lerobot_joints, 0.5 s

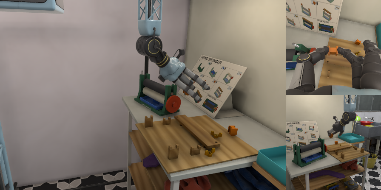R joints -37 65 -3 116 24 -48 91, 679 310 188, 73 11 -67, 17 -98 3, 22, tips 0 -25 175, 30 99 175, 0 21 177, -30 99 175. Torso joints 865. Camera 203 -541 471, 28 90 -33, 96 -29 3
{"j1.pos": -36.5, "j2.pos": 65.1, "j3.pos": -2.8, "j4.pos": 116.4, "j5.pos": 24.3, "j6.pos": -47.8, "j7.pos": 91.5, "grip.pos": 15, "thumb_x.pos": 0.0, "thumb_y.pos": -25.0, "thumb_z.pos": 175.0, "index_x.pos": 30.3, "index_y.pos": 99.2, "index_z.pos": 174.9, "middle_x.pos": 0.0, "middle_y.pos": 20.6, "middle_z.pos": 177.4, "ring_x.pos": -30.3, "ring_y.pos": 99.2, "ring_z.pos": 175.0, "t1.pos": 865.4}

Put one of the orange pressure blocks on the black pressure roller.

{"j1.pos": -44.9, "j2.pos": 59.7, "j3.pos": -2.0, "j4.pos": 115.2, "j5.pos": 33.5, "j6.pos": -42.3, "j7.pos": 85.6, "grip.pos": 5, "thumb_x.pos": 0.0, "thumb_y.pos": 5.4, "thumb_z.pos": 161.3, "index_x.pos": 30.3, "index_y.pos": 99.0, "index_z.pos": 175.0, "middle_x.pos": 0.0, "middle_y.pos": -24.4, "middle_z.pos": 151.4, "ring_x.pos": -30.3, "ring_y.pos": 99.0, "ring_z.pos": 175.1, "t1.pos": 865.8}
